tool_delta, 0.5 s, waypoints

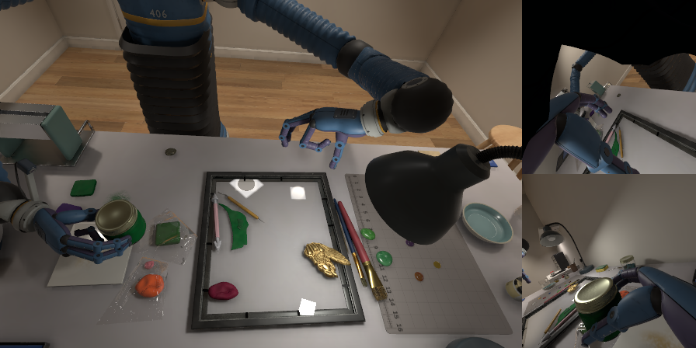R -261 523 272, 87 34 34, 41 -13 -90, 78, tips 15 -5 145, 24 89 143, 6 88 144, -9 36 58. L 144 423 417, -23 97 7, 91 24 -35, 104, tips 15 18 142, 24 -101 142, 6 -101 142, -9 -31 70. Camera 1358, 6 77 63, 100 -7 0

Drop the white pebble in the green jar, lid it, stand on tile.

R447488438497499501485t501522503i499485499m500486497r500500500 L504499497500500500501t500500500i500500500m500500500r500500500
